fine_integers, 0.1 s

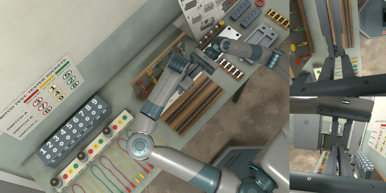R 568 49 355, 0 100 0, 100 0 0, 6. L 568 76 322, -1 0 -100, -100 0 1, 16. Base. Camera 185 508 1813, 30 -19 -94, -71 -70 -8
56829,4875,35486,-12083,-12119,-12128,588,56797,7564,32176,22174,-22203,-75,1609,0,0,0

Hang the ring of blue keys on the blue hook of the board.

56829,4863,35482,-12085,-12117,-12126,0,56812,7561,32209,22195,-22230,-84,1609,1,2,2
